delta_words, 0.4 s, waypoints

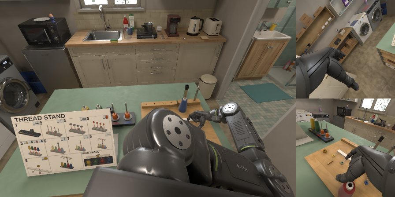R 224 579 439, -46 86 -20, -41 -1 91, 36, tips 13 6 104, 12 72 105, 5 37 62, -9 34 55, -18 33 50. L -417 146 -172, 0 100 0, 99 0 -17, 81, tips 13 10 103, 18 -89 104, 3 -90 105, -11 -90 102, -24 -88 86. Base. Head -80 42. Camera 728, 0 67 74, 100 0 0

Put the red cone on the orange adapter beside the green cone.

R right 47 down 13 near 13 cw 1 tipright 1 open 1t500500500m500500500r500500500l500500500 L right 0 B500500500
